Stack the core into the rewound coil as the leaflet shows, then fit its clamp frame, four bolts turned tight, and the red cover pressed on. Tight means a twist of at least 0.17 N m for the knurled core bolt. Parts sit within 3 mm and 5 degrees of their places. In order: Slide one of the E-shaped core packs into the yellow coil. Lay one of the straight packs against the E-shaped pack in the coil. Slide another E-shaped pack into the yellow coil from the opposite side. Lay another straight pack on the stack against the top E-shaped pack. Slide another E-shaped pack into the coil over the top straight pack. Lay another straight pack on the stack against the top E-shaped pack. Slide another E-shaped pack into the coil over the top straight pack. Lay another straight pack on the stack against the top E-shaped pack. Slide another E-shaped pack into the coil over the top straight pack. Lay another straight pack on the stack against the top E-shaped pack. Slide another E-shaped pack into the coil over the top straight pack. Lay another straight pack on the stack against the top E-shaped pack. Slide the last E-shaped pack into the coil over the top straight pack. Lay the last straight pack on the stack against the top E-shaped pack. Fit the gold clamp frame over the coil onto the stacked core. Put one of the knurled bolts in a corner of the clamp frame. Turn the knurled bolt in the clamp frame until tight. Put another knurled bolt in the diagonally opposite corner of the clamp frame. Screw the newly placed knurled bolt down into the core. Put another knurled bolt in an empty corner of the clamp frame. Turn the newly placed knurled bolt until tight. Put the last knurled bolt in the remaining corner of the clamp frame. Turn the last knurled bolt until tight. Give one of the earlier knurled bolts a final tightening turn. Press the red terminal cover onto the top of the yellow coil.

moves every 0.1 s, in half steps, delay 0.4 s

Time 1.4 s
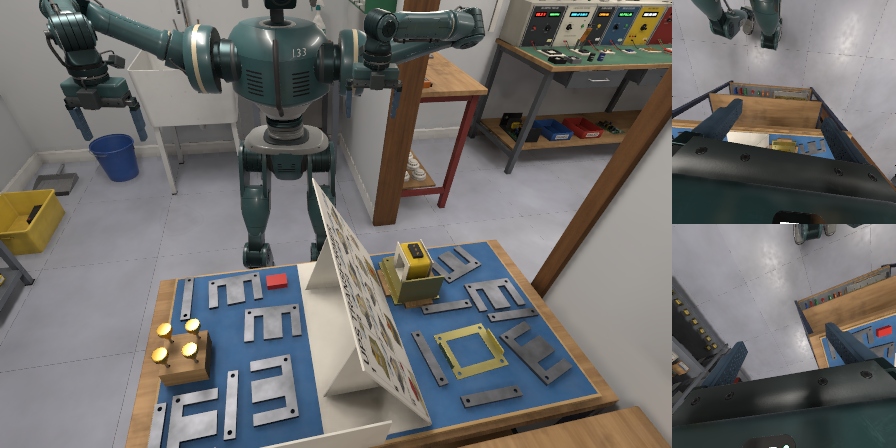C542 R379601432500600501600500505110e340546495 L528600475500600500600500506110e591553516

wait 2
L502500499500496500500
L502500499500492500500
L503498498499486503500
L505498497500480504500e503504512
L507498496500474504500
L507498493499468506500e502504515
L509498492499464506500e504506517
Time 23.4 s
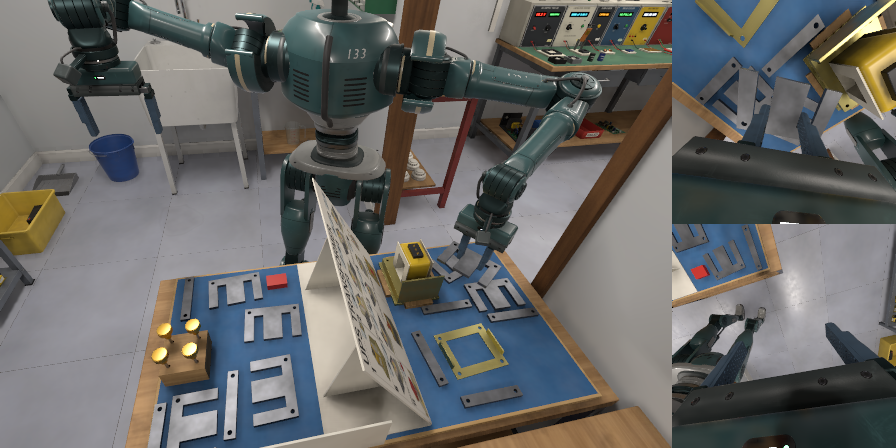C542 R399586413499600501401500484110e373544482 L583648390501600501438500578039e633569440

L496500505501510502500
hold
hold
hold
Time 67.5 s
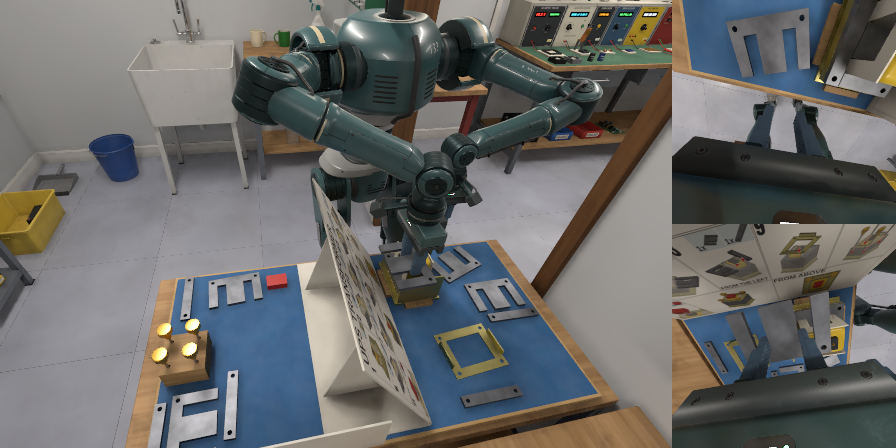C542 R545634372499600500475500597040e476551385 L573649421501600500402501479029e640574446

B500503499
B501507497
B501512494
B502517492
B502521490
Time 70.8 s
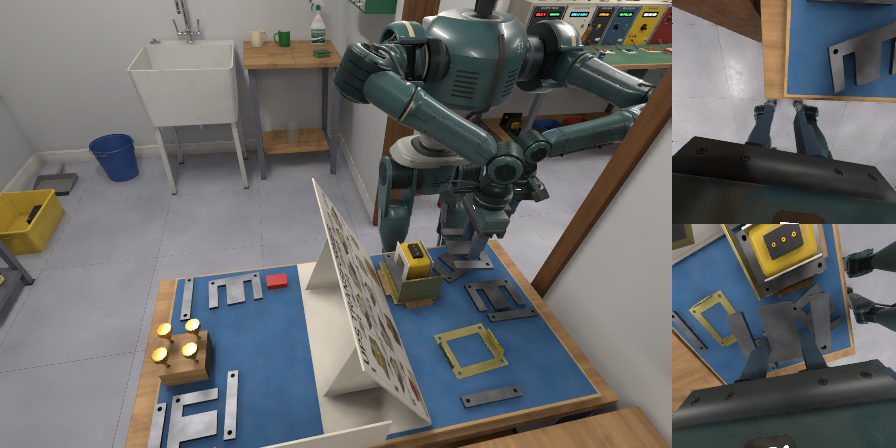C542 R579634385499600500495500600040e514552412 L616648428501600500400501498029e687574440

R497572525501490502500
R499576517501494502500
R501554509500496500500
R500528504
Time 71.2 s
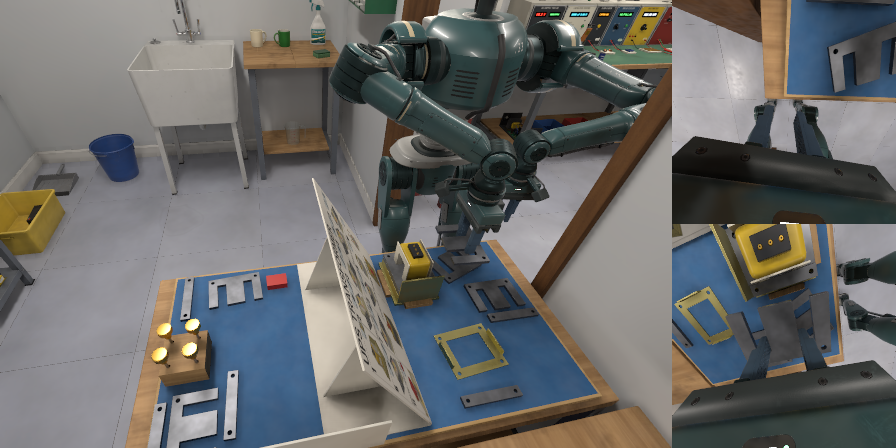C542 R578641394500600500483500599040e512554412 L616648428501600500400501498029e687574440

R499508503
R500500500
hold
hold
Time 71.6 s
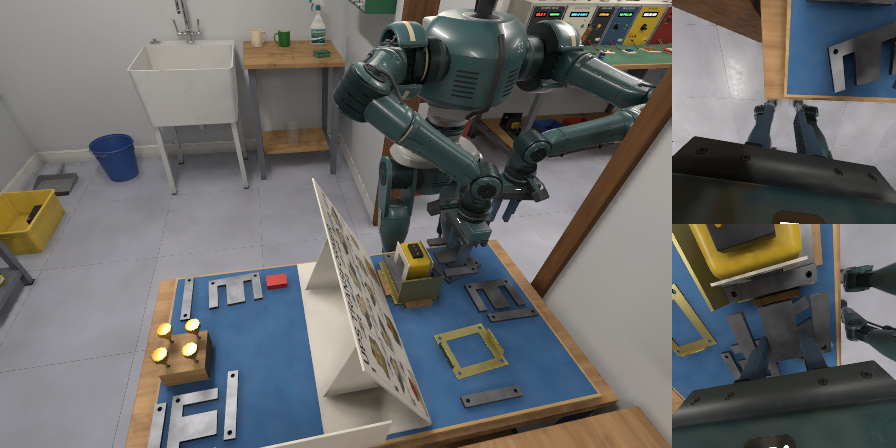C542 R578653397499600500479500598040e515561410 L616648428501600500400501498029e687574440

hold
hold
hold
R485508495
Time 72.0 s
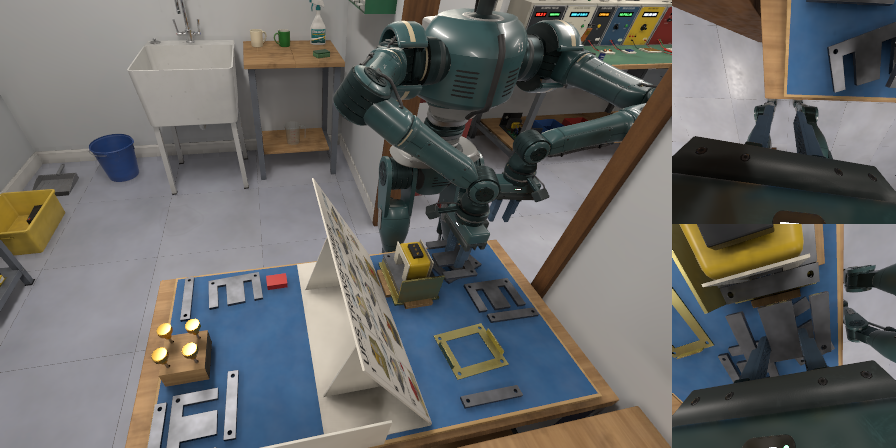C542 R578654397499600500479500598040e515561410 L616648428501600500400501498029e687574440

R470516491
R466514491499500498500
R470504493
R472498494e470512512
R472496494
R468498494
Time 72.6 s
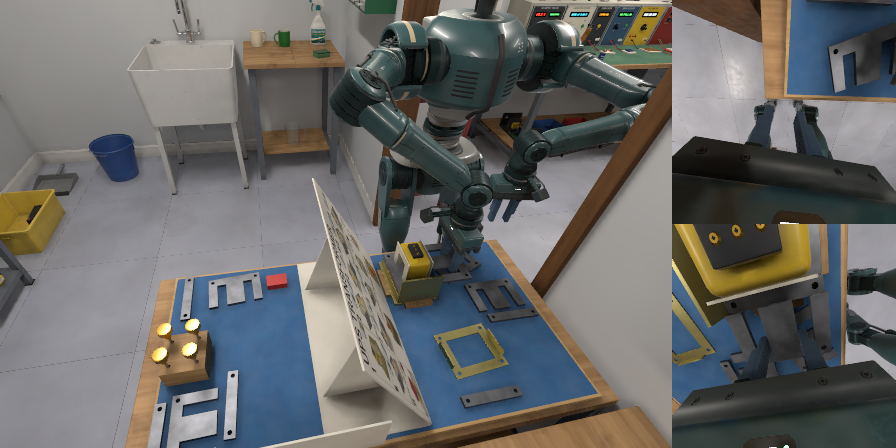C542 R574657395500600500479500598040e511562411 L616649428501600500400501498029e687574440

R467498493
R472498494
R478500495
R486500497
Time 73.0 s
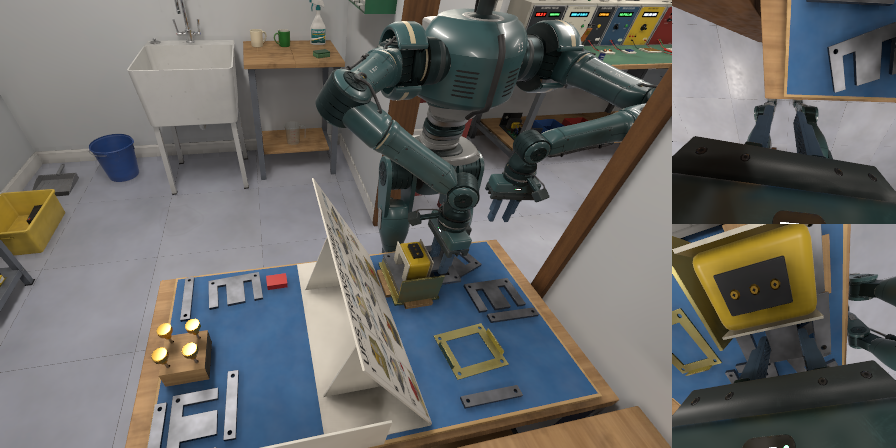C542 R567657394500600500479500598040e505564414 L616649428501600500400501498029e687574440

hold
hold
hold
R500502500500500500510
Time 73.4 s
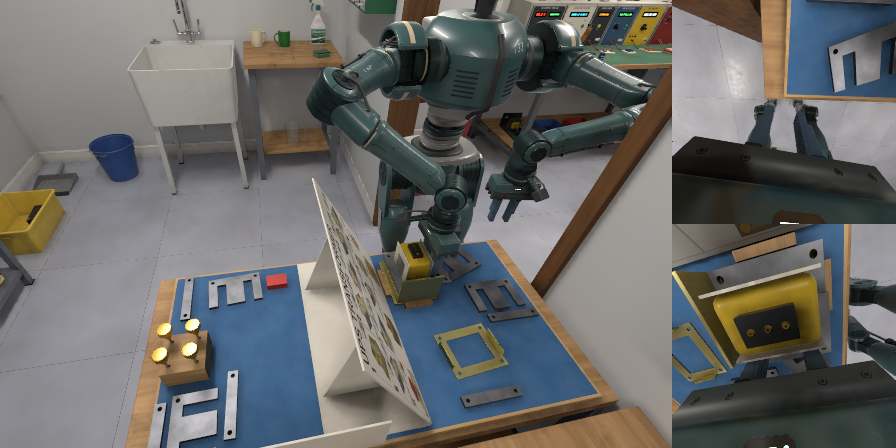C542 R562657393500600500479500598040e501564416 L616648428501600500400501498029e687574440

R500502500500500500507
hold
hold
R501494502
R501480502
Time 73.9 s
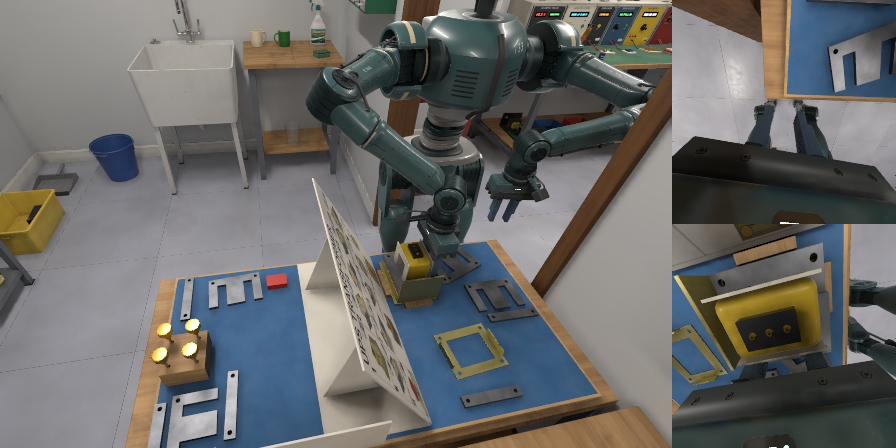C542 R562657393500600500479500598047e501564416 L616648428501600500400501498029e687574440

R514476503
R536484508
R552494512
R555502512
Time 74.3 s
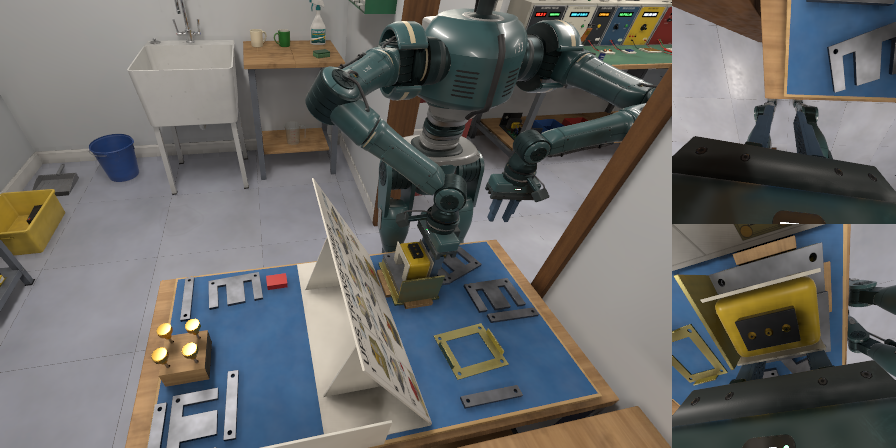C542 R562656393500600500479500598047e501563416 L616649428501600500400501498029e687574440

R541518509
R519540504
R497544499e511518495
R480524494
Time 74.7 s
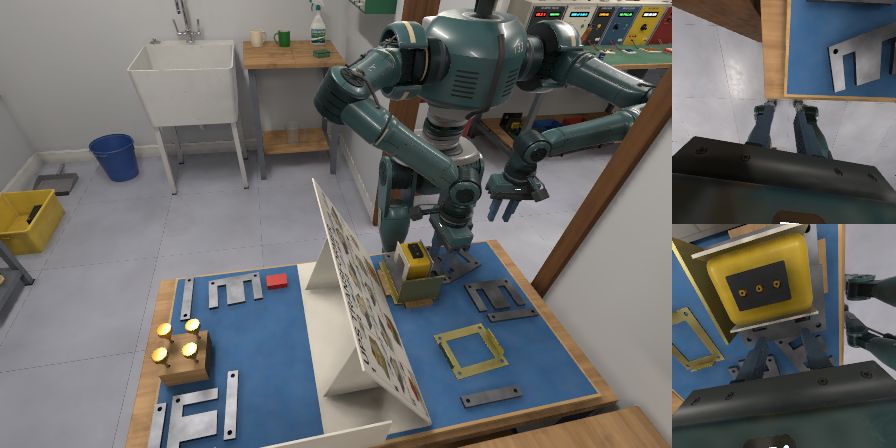C542 R572654395500600500479500598047e508563413 L616649428501600500400501498029e687574440

R472504494
R471500495
R475500494
R481500496
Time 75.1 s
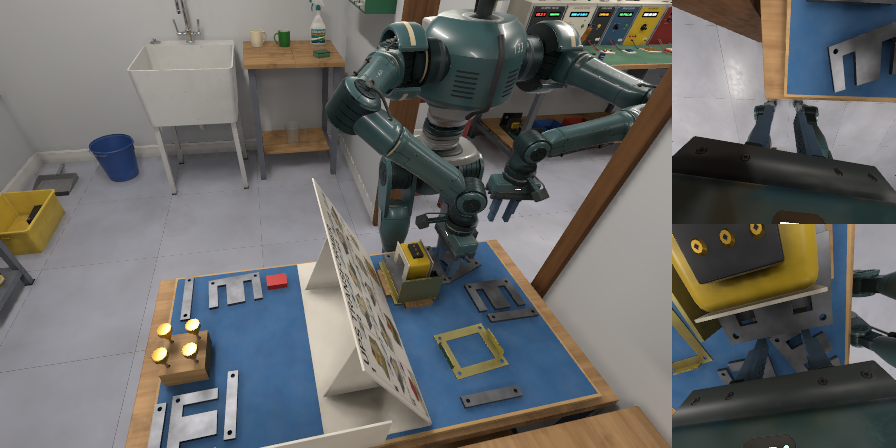C542 R573661395500600500479500598047e510566411 L616649428501600500400501498029e687574440

R486500497
R492500498
R494500499
hold
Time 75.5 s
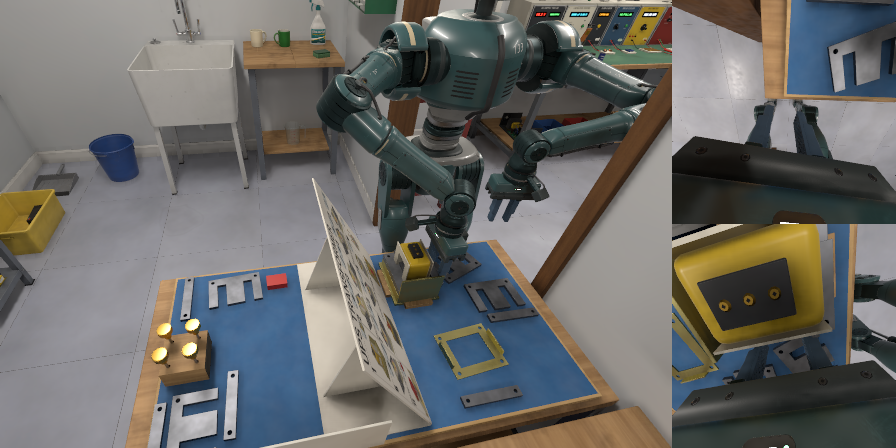C542 R567661394500600500479500598047e506566413 L616648428501600500400501498029e687574440

hold
R512492500
R528484499499500503479
R552486488
R568496473500500500500
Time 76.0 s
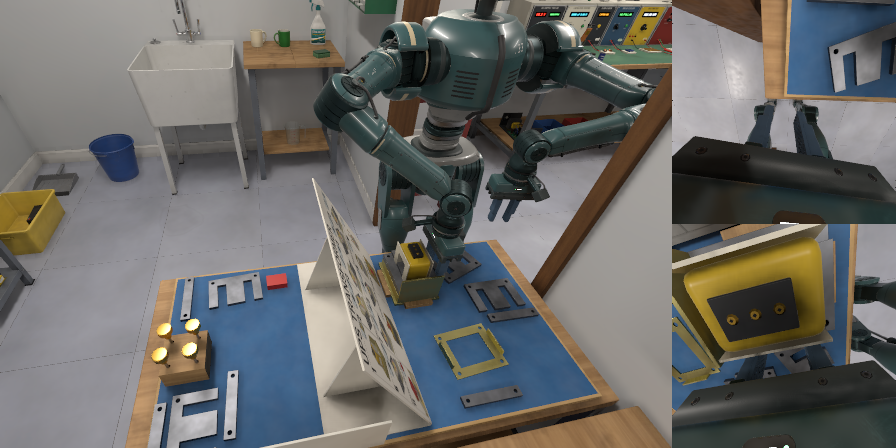C542 R567661394500600500479500598047e505566414 L616648428501600500400501498029e687574440

R584504461
R596506450e600514474
R606506447499502498500
R606506447
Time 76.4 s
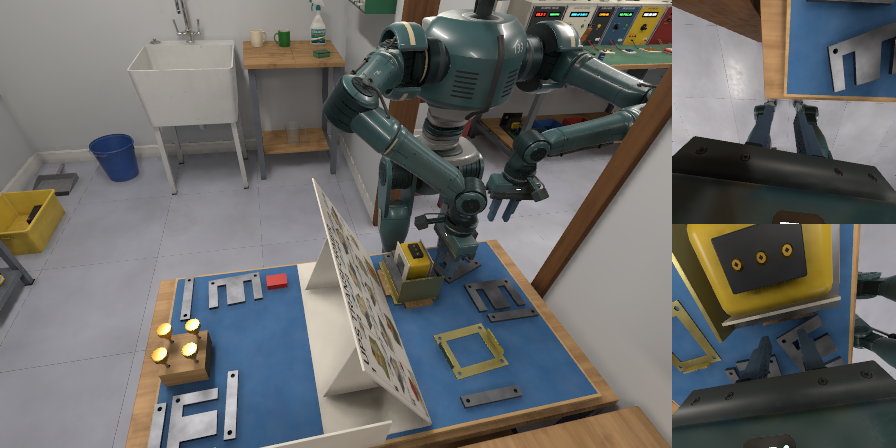C542 R578659390499600500479500598026e514566410 L616648428501600500400501498029e687574440

R603506449
R599506451500500500500
R585506458
R565504468500502500500
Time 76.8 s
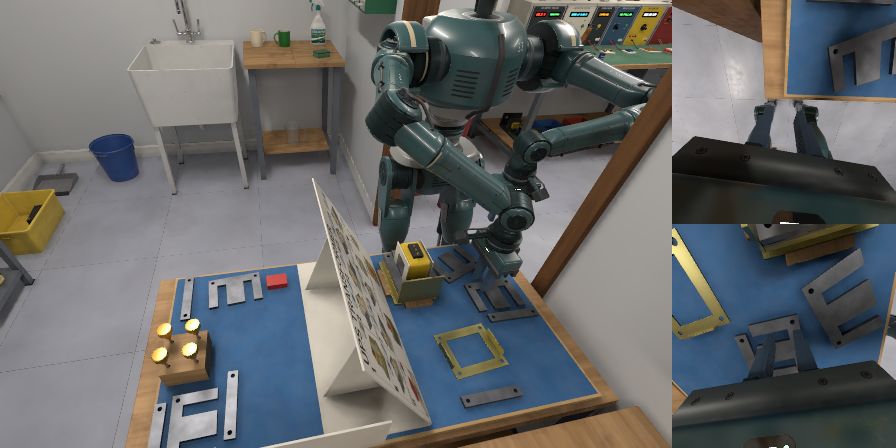C542 R601660378499600500480500598026e536571406 L616649428501600500400501498029e687574440

R538502478
R520500487
hold
R502500499
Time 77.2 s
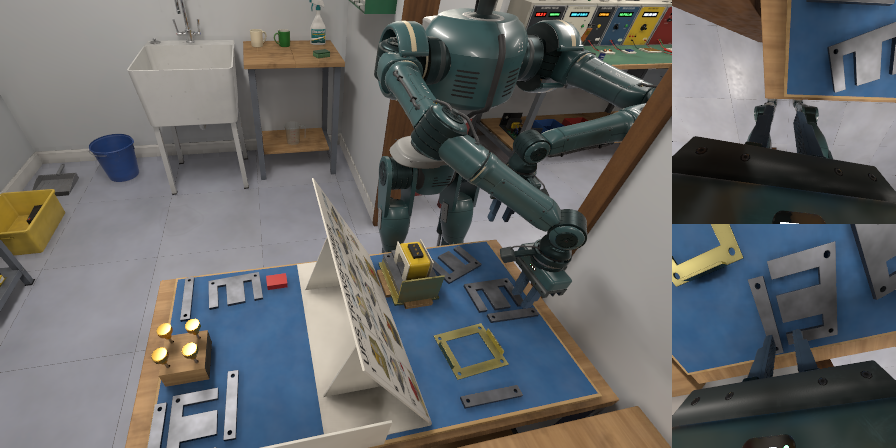C542 R618661370499600500481499598026e558578409 L616648428501600500400501498029e687574440

hold
hold
hold
hold
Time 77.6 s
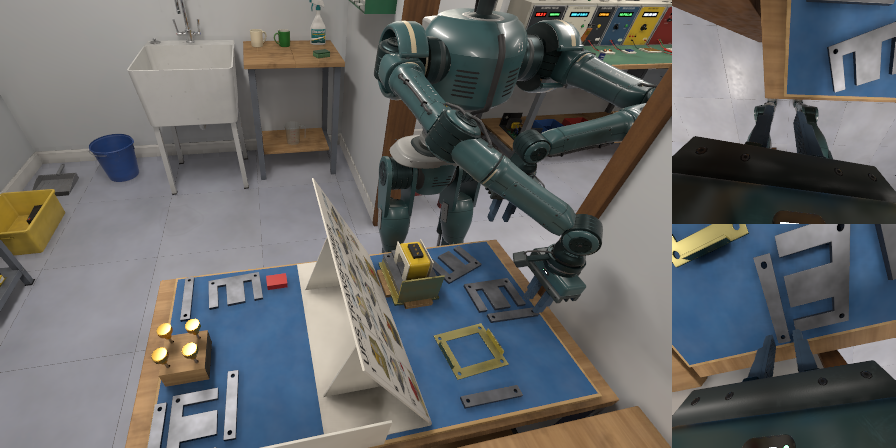C542 R619661369499600500481500598026e562580410 L616648428501600500400501498029e687574440

hold
R501512494499500498500
R504524491
R503526493
R501518497
R499514498
R500514500
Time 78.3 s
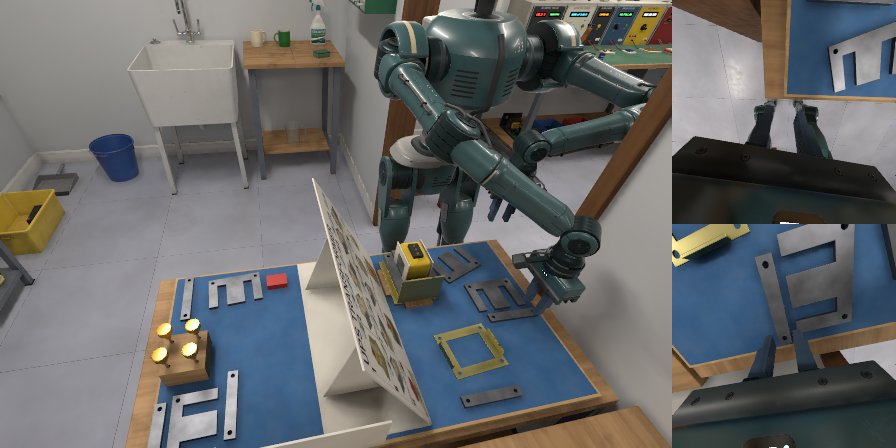C542 R619663368500600499480501598026e563581411 L616648428501600500400501498029e687574440

R500514500
R500514500
hold
hold
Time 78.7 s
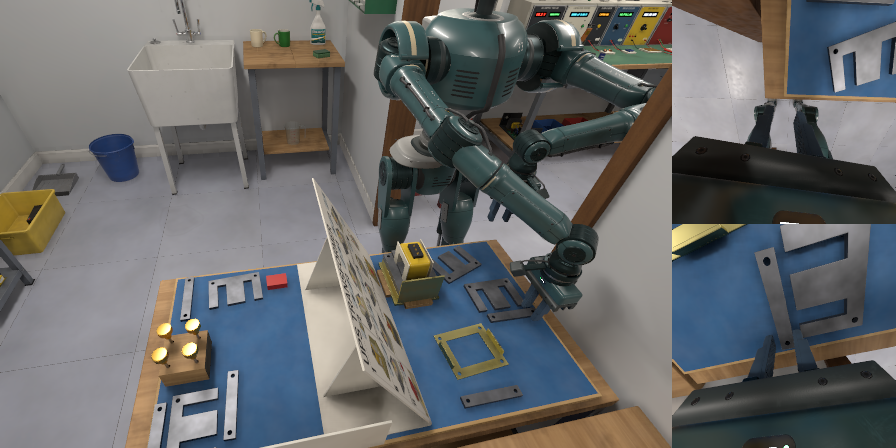C542 R620667368500600499480501598026e565584412 L616648428501600500400501498029e687574440

R500500500500500500483
hold
hold
hold
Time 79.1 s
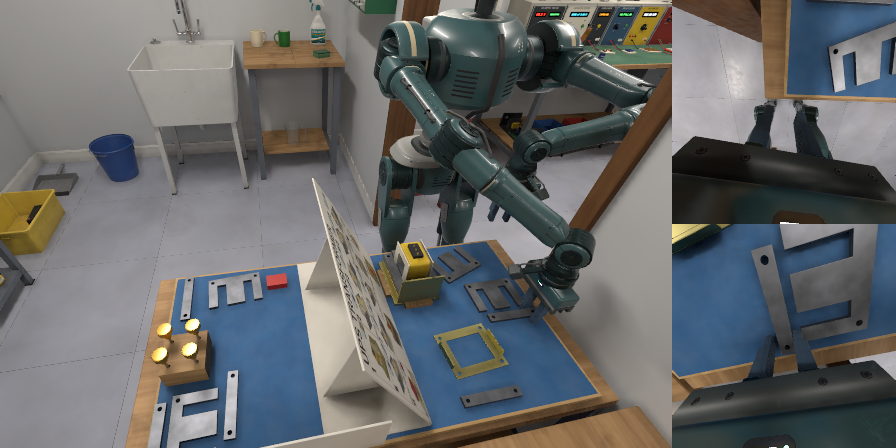C542 R620669368500600499480501598026e565585412 L616648428501600500400501498029e687574440

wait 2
R497478499
R494456502
R480444510
R461444525500498500500
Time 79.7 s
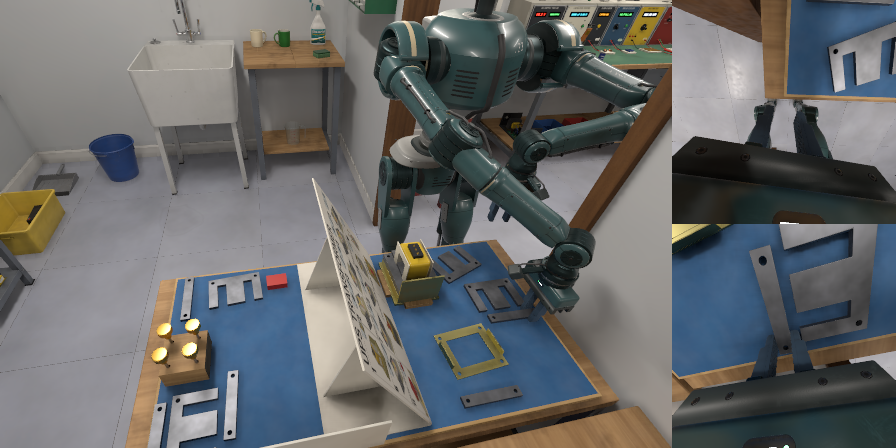C542 R620669368500600499481501598020e565585412 L616648428501600500400501498029e687574440

R433444533498486501500
R412446537500474500500
R399450538501464502500
R394454539501458502500
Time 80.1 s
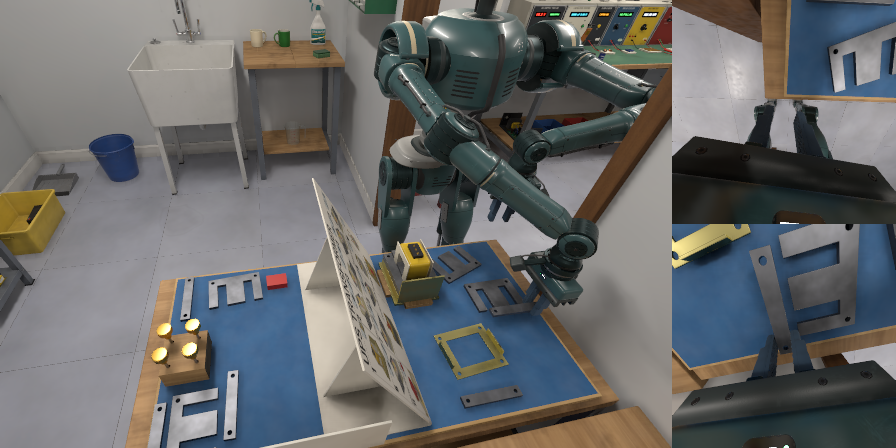C542 R617660370500600499480501598020e555576408 L616648428501600500400501498029e687574440

R393456537501456502500
R393456537501456502500
R391456537501456502500e395460536
R391458537501454502500e394468546
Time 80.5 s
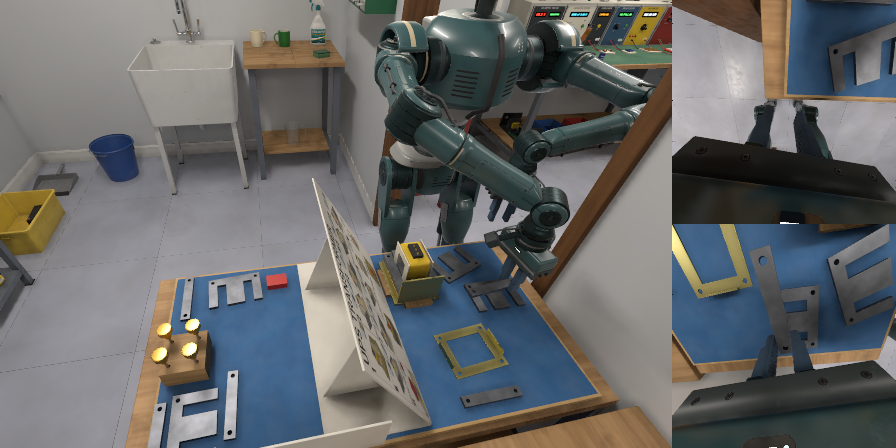C542 R597649378500600498461502592020e530565406 L616648428501600500400501498029e687574440

R390464539501448502500e393482556
R389476542501442502500e394496565
R387494546499432503500e400506573
R391512548499424503500e407512581
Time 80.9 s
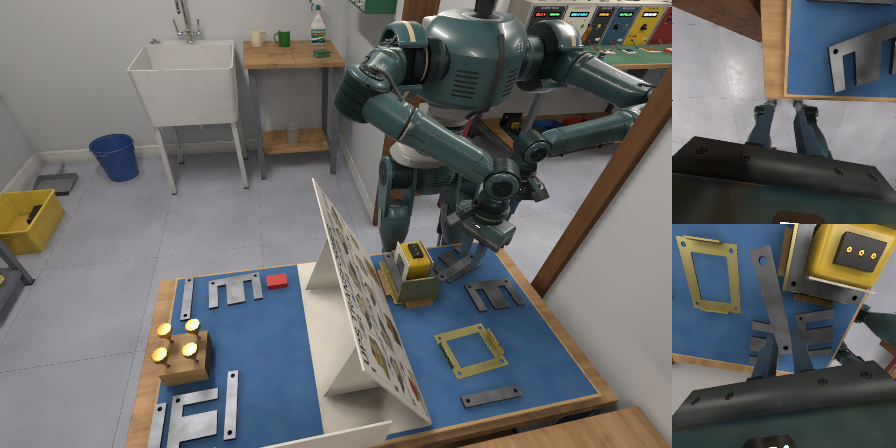C542 R575640385500600499433501575020e506557414 L616649428501600500400501498029e687574440

R399528550499422503500e420522579
R411536547501424502500e434528575
R434542537501438502500e456526557
R461544527501456502500e473532536
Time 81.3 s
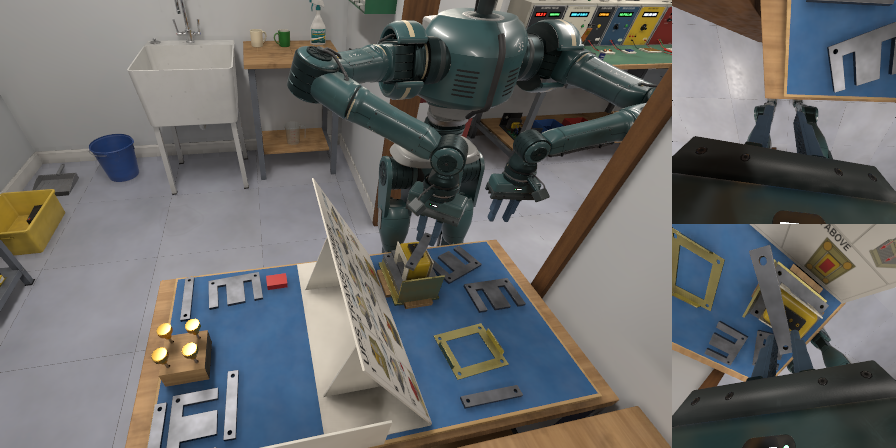C542 R548637396500600499405501530020e484558430 L616649428501600500400501498029e687574440

R489546516498474501500
R506550510498488501500
R512538504
R508522502
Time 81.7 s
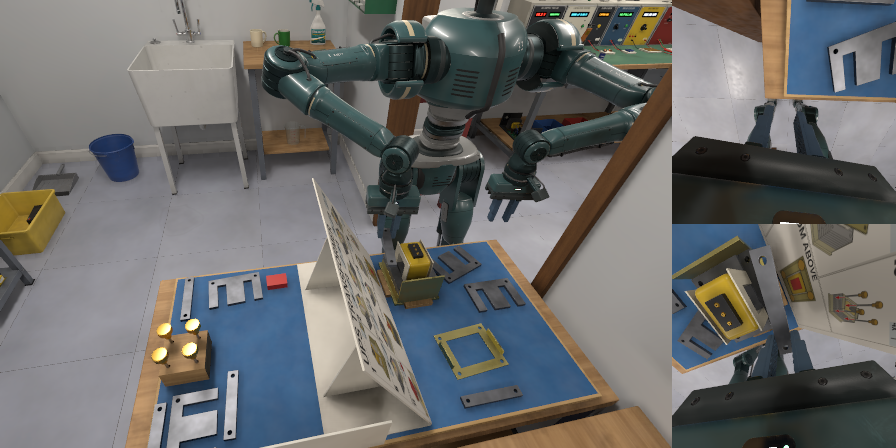C542 R534644404500600499401500488020e474564443 L616649428501600500400501498029e687574440

R506508501
hold
hold
hold
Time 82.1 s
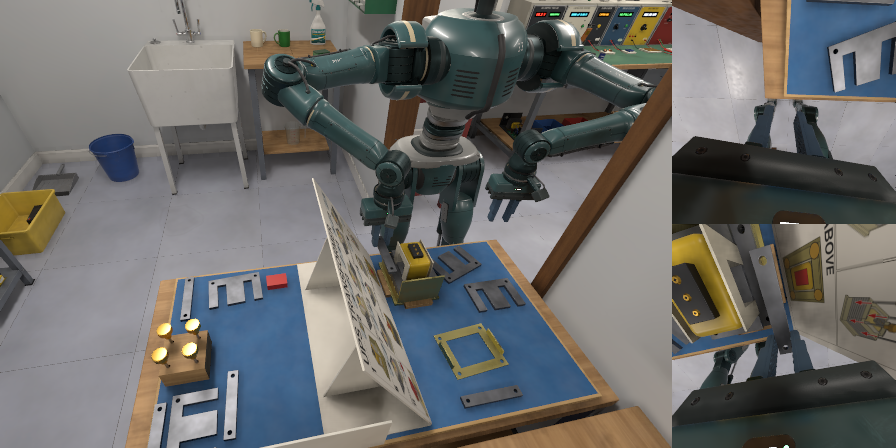C542 R535653406500600499402499479020e475567440 L616648428501600500400501498029e687574440

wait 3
R507502500
R513506501502500499500
R514510500
R512512500
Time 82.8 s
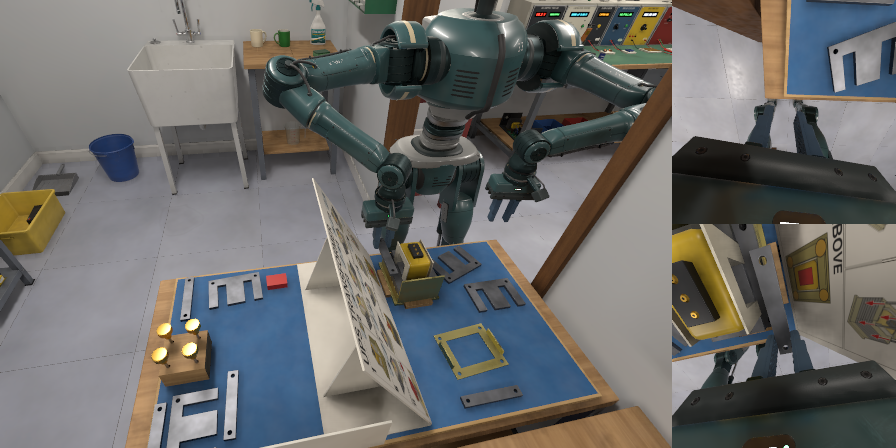C542 R536654406500600499402499479020e476567439 L616648428501600500400501498029e687574440

R507512500
R503510501
hold
hold
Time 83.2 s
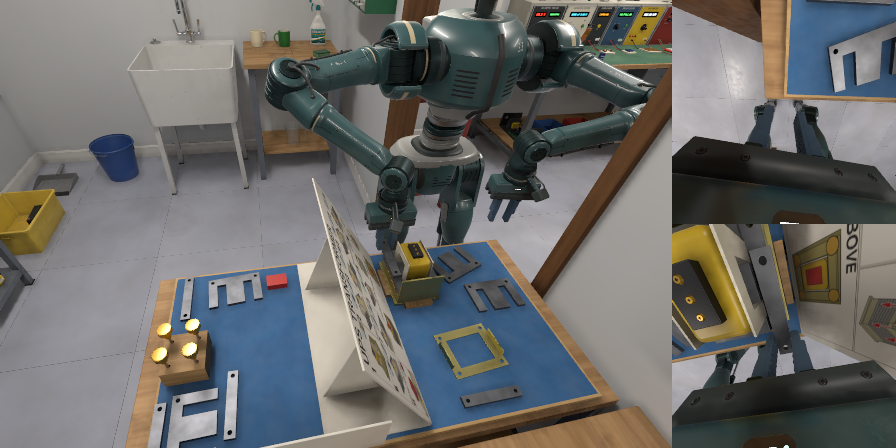C542 R538656406500600500402500479020e478567437 L616648428501600500400501498029e687574440

hold
R500500500500498500510
R500500500500498500507
hold
hold
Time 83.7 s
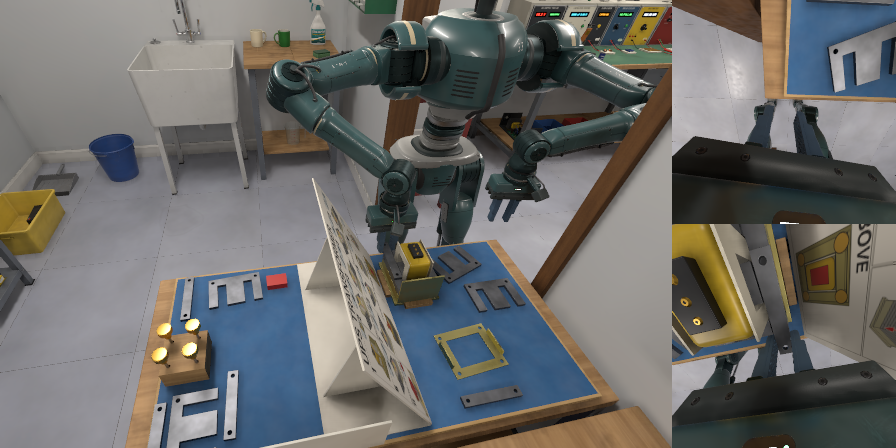C542 R539657406500600500402500479020e478568436 L616648428501600500400501498029e687574440

R498500508
R496500527500502500500
R493500540
R491498541
R500500533e489512519
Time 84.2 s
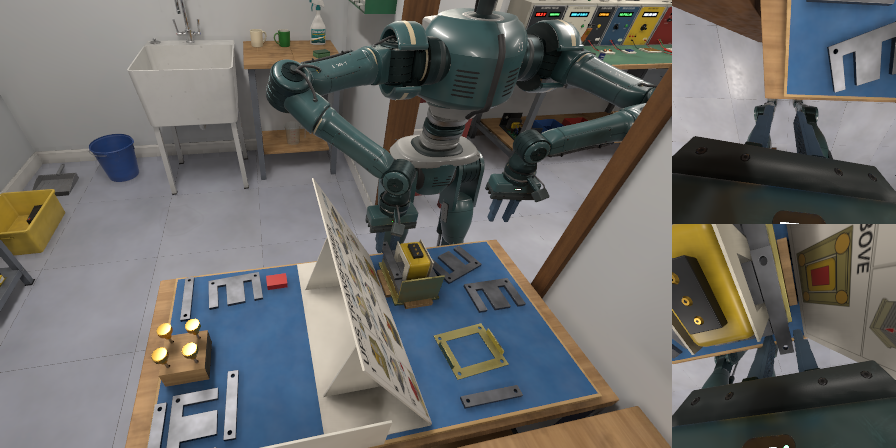C542 R539657407500600500402500478027e478568436 L616648428501600500400501498029e687574440

R516504521e504510495
R522506500
R516502480
R511500472
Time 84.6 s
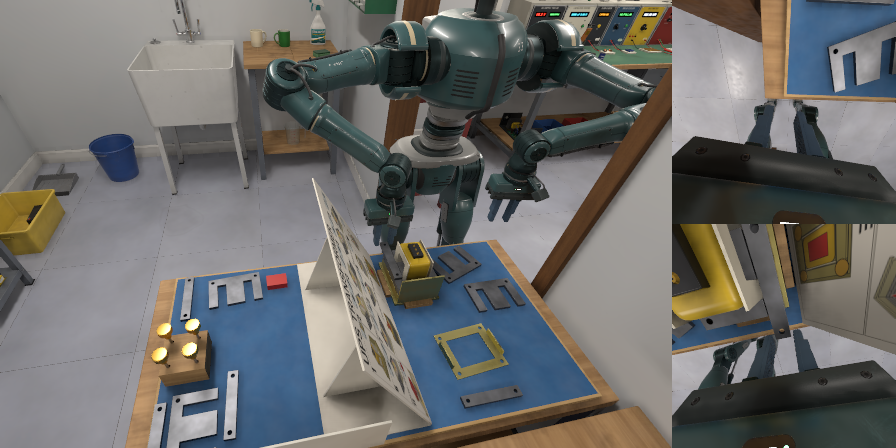C542 R537657415500600500402500479027e474569441 L616648428501600500400501498029e687574440

R507498470
R505500471
R506500475
R505500482
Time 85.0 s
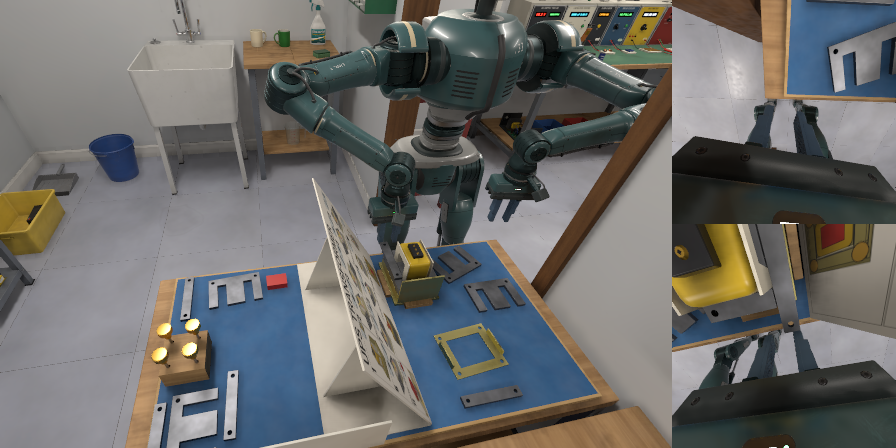C542 R541658414500600500402500479027e477570437 L616648428501600500400501498029e687574440

R503500486
R502500492
hold
hold
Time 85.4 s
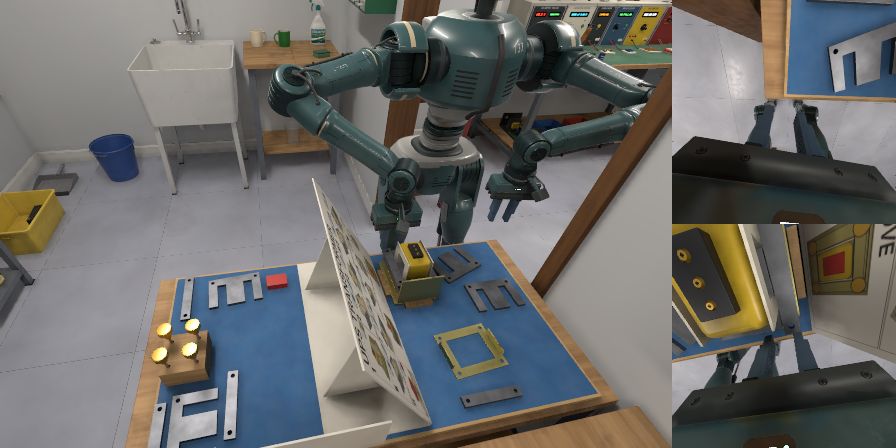C542 R542658408500600500402500479027e480570434 L616648428501600500400501498029e687574440

R496486509
R492470517500500500523
R488446508
R485426491
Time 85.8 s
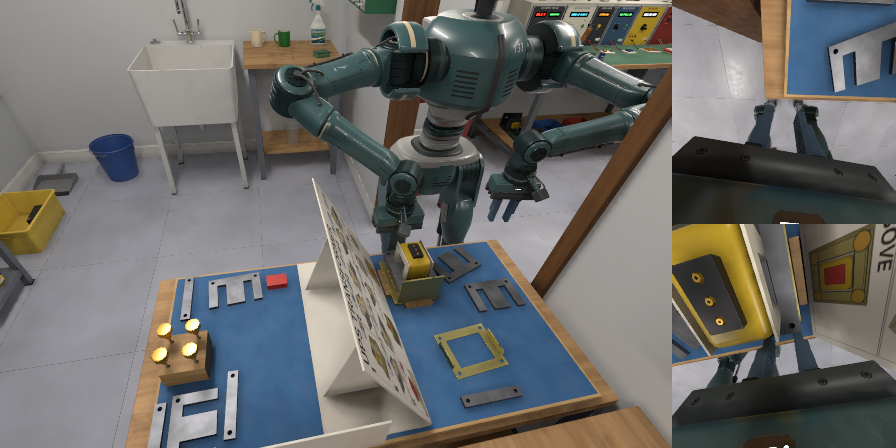C542 R542658407500600500402500479027e480570434 L616648428501600500400501498029e687574440

R482404476500498500500
R479388471
R476380470e488470522
R476380470502498499500e494472513
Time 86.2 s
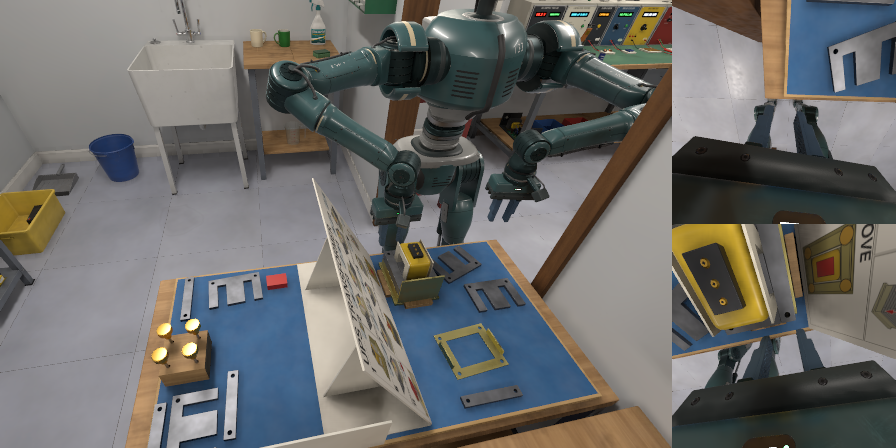C542 R540647407500600500402500479048e476567439 L616648428501600500400501498029e687574440

R475380468e498472508
R472384468
R461394465500498500500
R446410463
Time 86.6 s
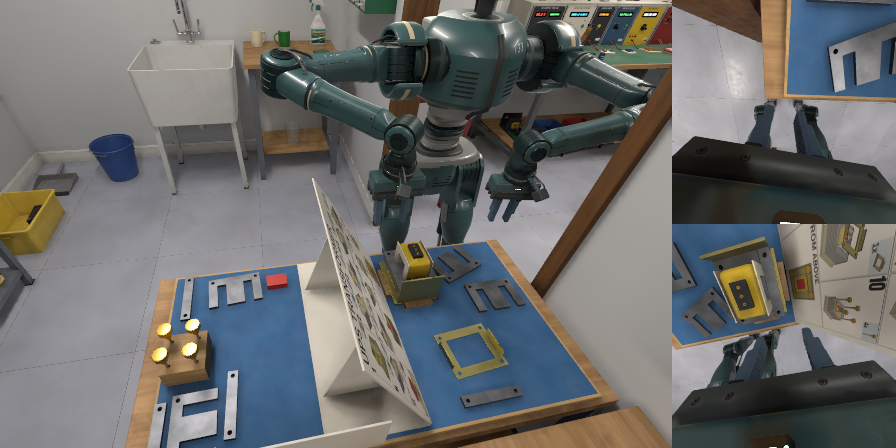C542 R536625402500600499402500478050e473561444 L616648428501600500400501498029e687573440

R424434463500498500500
R405458463
R390480461500498500500
R381496462498496501500
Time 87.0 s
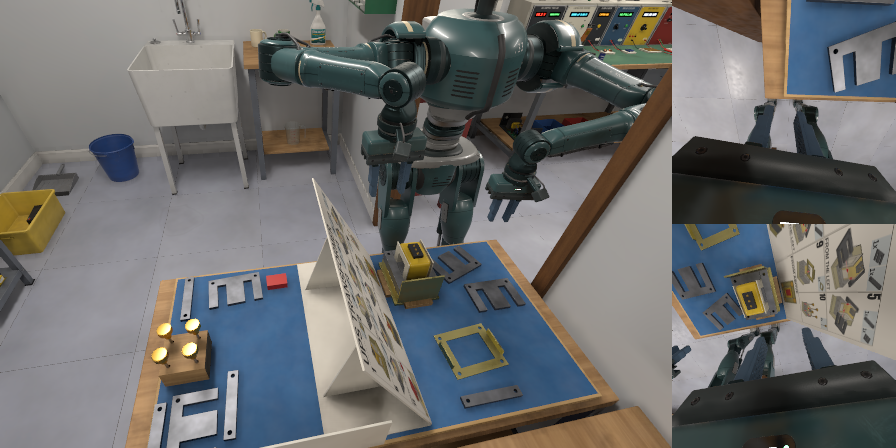C542 R526599393501600500403501477050e473557445 L616648428501600500400501498029e687574440

R378508464
R380522468499498503500
R388546474501498502500
R400568481
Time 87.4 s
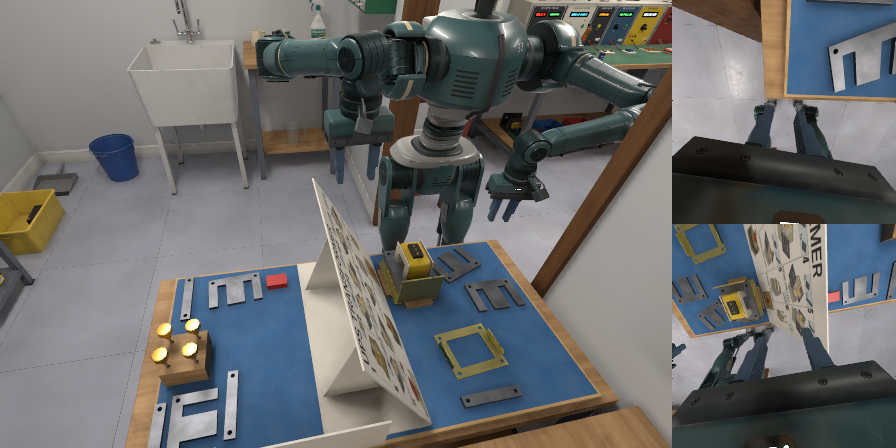C542 R507593386501600500403501475050e470559450 L616648428501600500400501498029e687574440

R415590490498498501500
R430606497
R439612501
R442614502
